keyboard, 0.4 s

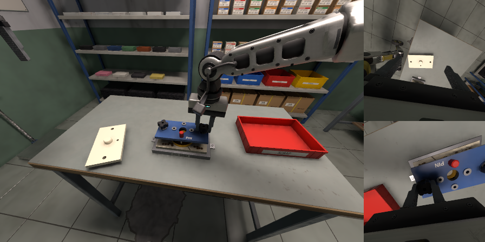R 78 299 317, 0 100 0, -98 0 22, 31. L -431 77 306, 0 100 0, -4 0 100, 110. Base. Head 1 40. Camera 399, 0 64 76, 100 0 0

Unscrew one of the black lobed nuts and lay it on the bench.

R> q49 x31
